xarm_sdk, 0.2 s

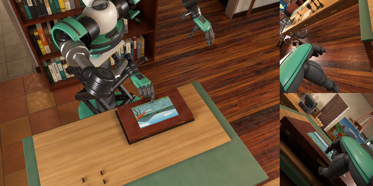R 410 -107 59, 45 -28 -85, 84 -18 51, 27, tips 15 17 125, 15 76 126, 6 44 74, -10 40 66, -21 39 60. L 449 342 147, 1 0 -100, -100 -1 -1, 96, tips 15 12 123, 21 -106 124, 4 -106 125, -13 -107 122, -28 -104 102. Base. Camera 813 -749 1075, -35 50 -79, 81 58 0
right.set_servo_cartesian([410.5, -106.6, 58.5, 149.1, 9.1, 72.8])
right.set_gripper_position(242)
right.move_thumb(15.3, 17.3, 124.6)
right.move_index(14.9, 75.7, 125.8)
right.move_middle(6.2, 43.6, 74.3)
right.move_ring(-9.7, 39.8, 66.0)
right.move_little(-21.0, 38.9, 59.6)
left.set_servo_cartesian([448.8, 342.4, 147.5, -179.6, 0.2, -89.7])
left.set_gripper_position(850)
left.move_thumb(15.1, 12.0, 123.1)
left.move_index(21.1, -105.7, 124.2)
left.move_middle(4.0, -106.2, 125.3)
left.move_ring(-12.5, -106.9, 121.6)
left.move_little(-28.1, -104.4, 102.2)
base.move(0.0, 0.0, 0.0)

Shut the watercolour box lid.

right.set_servo_cartesian([410.7, -106.6, 55.7, 148.7, 9.3, 72.7])
right.set_gripper_position(232)
right.move_thumb(15.2, 18.3, 124.5)
right.move_index(14.8, 75.4, 125.8)
right.move_middle(6.2, 43.7, 73.5)
right.move_ring(-9.8, 40.2, 65.5)
right.move_little(-20.8, 38.8, 59.6)
left.set_servo_cartesian([448.7, 342.4, 147.5, -179.6, 0.2, -89.7])
